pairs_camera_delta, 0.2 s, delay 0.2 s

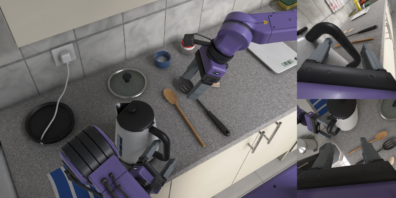R 120 -39 885, -44 59 68, -9 -78 62, 66. L 49 170 980, 53 -64 55, 60 74 29, 75. Camera 992, 0 -62 -79

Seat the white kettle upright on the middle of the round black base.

R: position x=+0 y=+0 z=+0 | L: position x=+15 y=-20 z=+12 rotation rx=-0.4 ry=-0.1 rz=+0.0
